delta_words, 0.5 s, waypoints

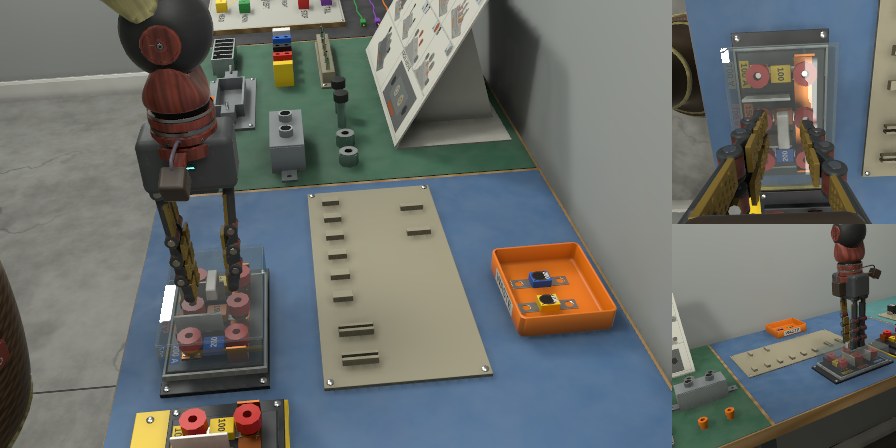R -159 500 624, 0 100 -1, 100 0 8, 32. Camera 583, -2 57 82, 100 4 0

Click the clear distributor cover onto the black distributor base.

R left 4 up 39 tipaway 0 close 1
